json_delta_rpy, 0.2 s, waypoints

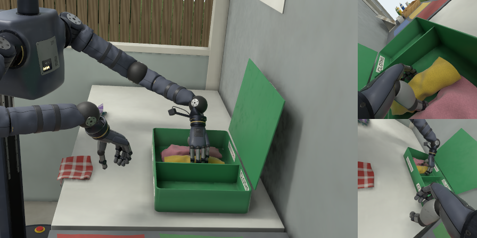R 448 -204 153, 0 0 -100, 45 90 0, 34, tips 15 23 124, 21 72 126, 4 71 125, -13 72 122, -28 74 110. L 640 136 24, 0 0 -100, -34 94 0, 75, tips 15 -2 124, 21 -92 125, 4 -92 125, -13 -93 121, -28 -93 107. Base. Camera 920 -1325 832, -21 89 -39, 96 26 8

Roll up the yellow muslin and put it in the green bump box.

{"right": {"position": {"x": -0.6, "y": 0.7, "z": -0.2}, "rotation": {"roll": 0.9, "pitch": -0.5, "yaw": -1.0}, "grip": 0.67, "thumb": {"thumb_x": 0.0, "thumb_y": -15.7, "thumb_z": 0.0}, "index": {"index_x": 0.0, "index_y": 14.6, "index_z": -0.1}, "middle": {"middle_x": 0.0, "middle_y": 15.5, "middle_z": 0.0}, "ring": {"ring_x": 1.0, "ring_y": 14.0, "ring_z": 0.0}, "little": {"little_x": 0.1, "little_y": 15.3, "little_z": -0.2}}, "left": {"position": {"x": 0.2, "y": -0.1, "z": 9.8}, "rotation": {"roll": -0.5, "pitch": -0.5, "yaw": 0.0}, "thumb": {"thumb_x": -0.1, "thumb_y": 1.2, "thumb_z": -0.1}, "index": {"index_x": 0.0, "index_y": 0.2, "index_z": 0.0}, "middle": {"middle_x": 0.0, "middle_y": -0.8, "middle_z": -0.4}, "ring": {"ring_x": 0.3, "ring_y": -0.3, "ring_z": 0.5}, "little": {"little_x": 0.0, "little_y": 0.4, "little_z": 0.8}}}
